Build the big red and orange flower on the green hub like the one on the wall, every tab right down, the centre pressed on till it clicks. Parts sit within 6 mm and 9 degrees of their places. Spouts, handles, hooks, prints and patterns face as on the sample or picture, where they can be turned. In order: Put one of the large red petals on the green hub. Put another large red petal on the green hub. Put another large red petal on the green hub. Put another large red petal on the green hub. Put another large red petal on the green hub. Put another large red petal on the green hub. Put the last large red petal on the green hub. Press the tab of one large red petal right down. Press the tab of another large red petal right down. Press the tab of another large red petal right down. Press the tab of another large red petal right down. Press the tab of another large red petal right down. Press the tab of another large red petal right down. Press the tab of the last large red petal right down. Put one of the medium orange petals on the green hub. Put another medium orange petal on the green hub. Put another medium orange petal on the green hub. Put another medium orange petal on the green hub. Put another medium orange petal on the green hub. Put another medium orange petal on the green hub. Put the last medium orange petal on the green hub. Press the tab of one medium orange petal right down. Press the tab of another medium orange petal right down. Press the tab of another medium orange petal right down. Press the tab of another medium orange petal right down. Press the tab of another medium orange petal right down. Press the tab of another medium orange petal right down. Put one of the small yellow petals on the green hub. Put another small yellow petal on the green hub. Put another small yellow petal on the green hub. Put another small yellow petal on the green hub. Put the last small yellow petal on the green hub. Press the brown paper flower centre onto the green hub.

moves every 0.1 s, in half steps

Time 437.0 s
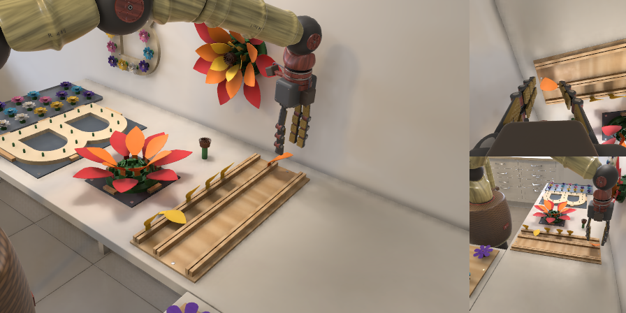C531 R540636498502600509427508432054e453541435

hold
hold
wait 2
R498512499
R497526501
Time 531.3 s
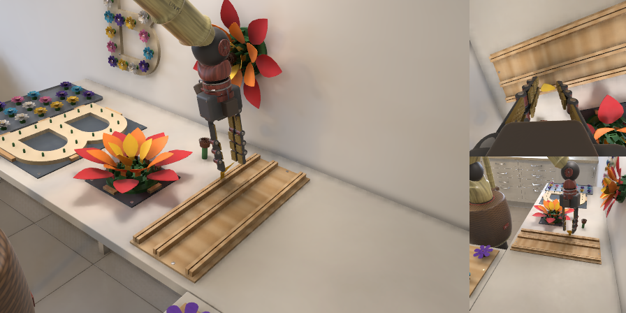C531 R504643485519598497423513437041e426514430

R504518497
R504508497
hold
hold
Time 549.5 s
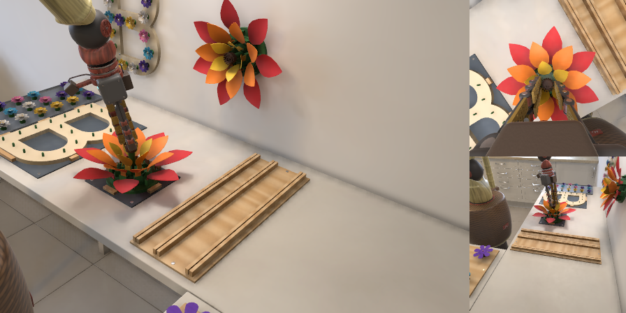C531 R442635489520597511542502409031e391495415

R499506497
R499506497
R499508497
R499508497
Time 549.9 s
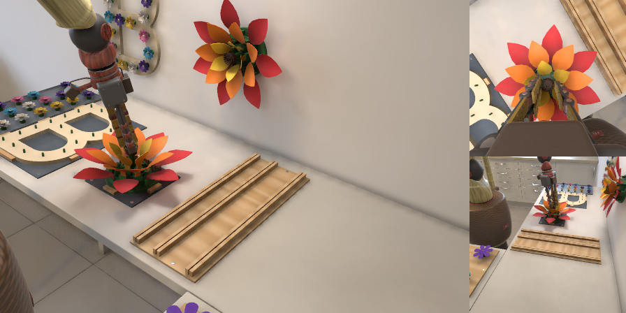C531 R442637489520597511542501409031e392496416

R500508496
R500506496
R501506498
R501506498
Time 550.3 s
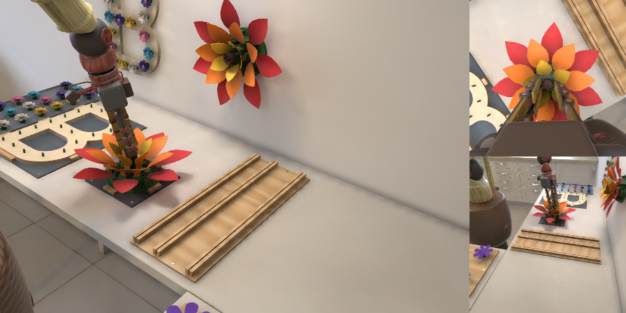C531 R442639489520597511542502409031e392497417

R499510497
R499514497
R499518497
R500522496
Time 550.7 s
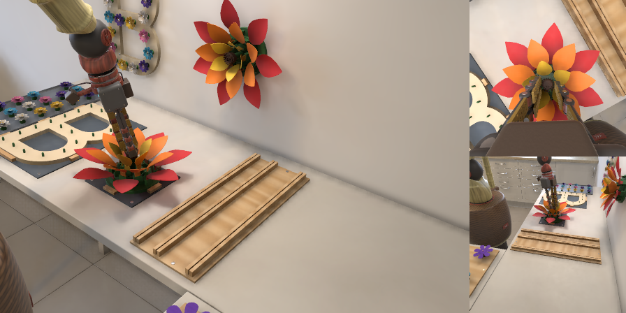C531 R442639489520597511542502409031e393497418

hold
hold
hold
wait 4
R500514496
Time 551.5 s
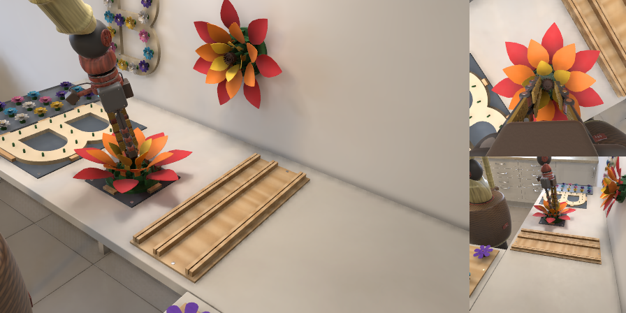C531 R442639489520597511542502409031e393497418

R500508496
R500504496
R500498496
R500494496
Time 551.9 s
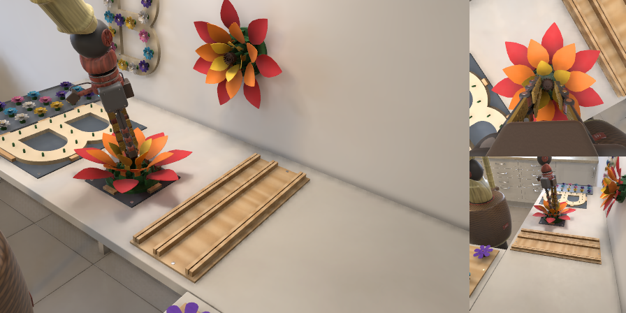C531 R443639489520597511542502409031e393497418

R500492496
R498490495
R497488496
hold
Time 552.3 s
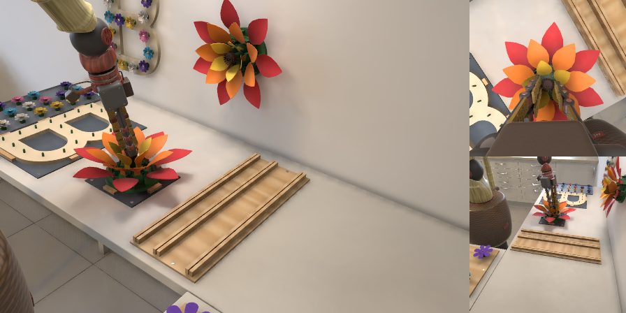C531 R442638489520597511542502409031e392497417

hold
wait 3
R499498497
R499502497
R500502496
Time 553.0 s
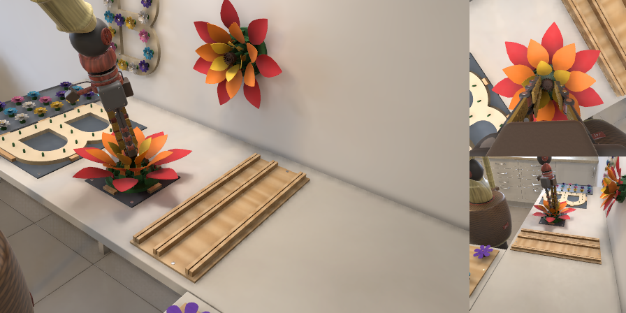C531 R442639489520597511542502409031e392497417

R500500496
hold
R499498497
hold
hold
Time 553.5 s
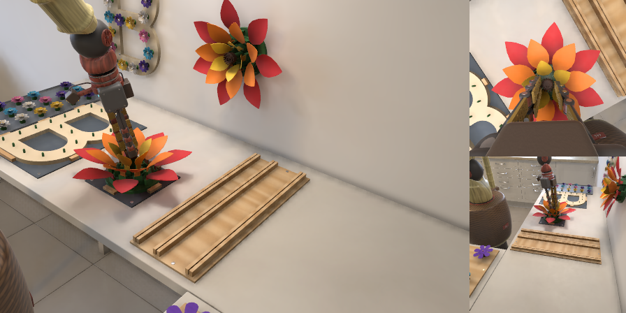C531 R442639489519597511542502409031e392497417

R499498497498500499510
R499498497498500499506
hold
hold
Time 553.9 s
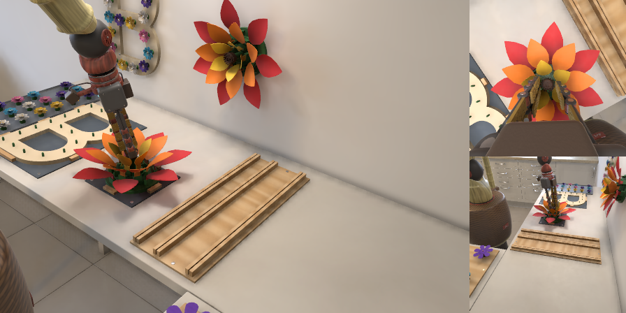C531 R442640489520597511542501409038e392497418

hold
hold
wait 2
R498480495
R493462492
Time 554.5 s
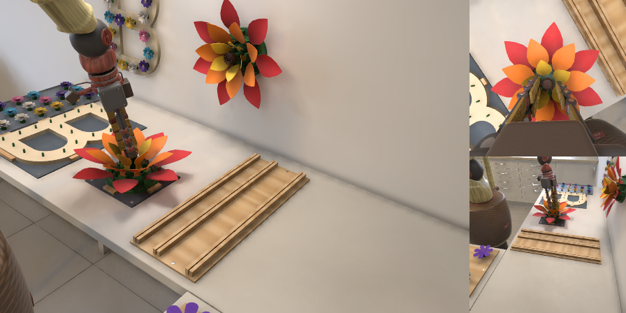C531 R442638489520597510542501409037e392496417

R487440485498500504500
R482430476497500507500
R479428466494502513500
R476432458489502519500
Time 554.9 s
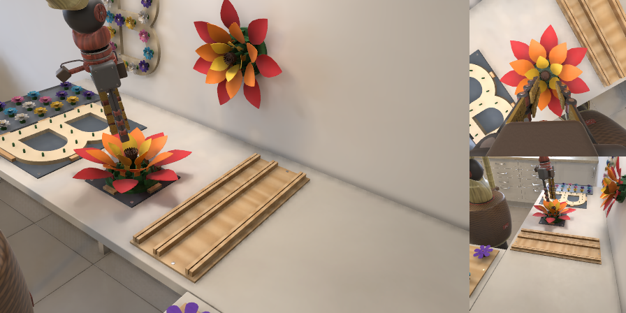C531 R438625484515599508541501409037e387491408

R479440457488500521500
R482452463490500517500
R486464469491500514500
R489472477495500511500
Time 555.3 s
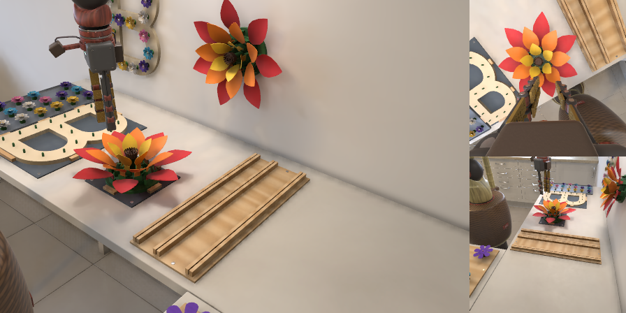C531 R434614477503600501541500409037e385488402

R493484486497500507500
hold
hold
hold
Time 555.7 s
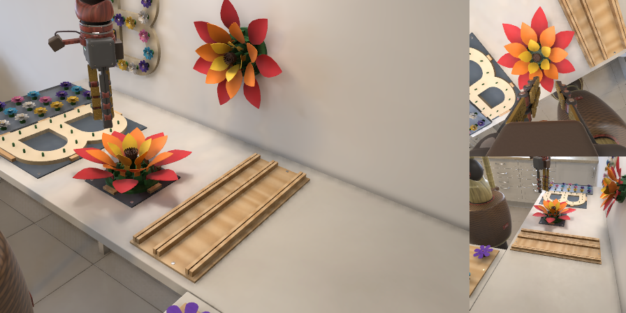C531 R434613475500600500541500409037e385488401

hold
hold
hold
hold
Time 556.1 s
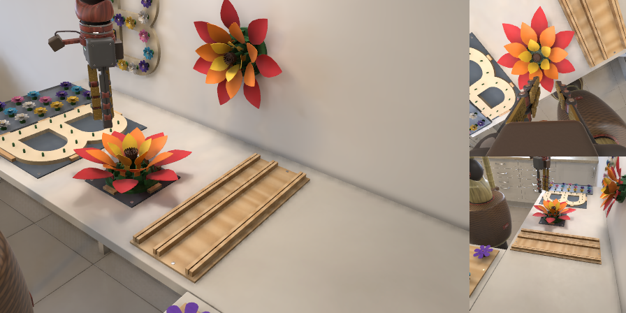C531 R433613475500600500541500409037e385488401

hold
hold
hold
hold
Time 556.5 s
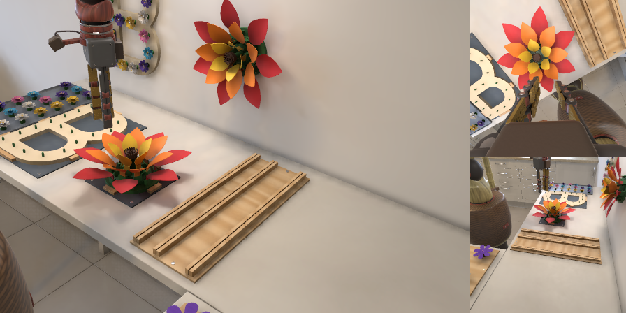C531 R434613475500600500541500409037e385488401

done
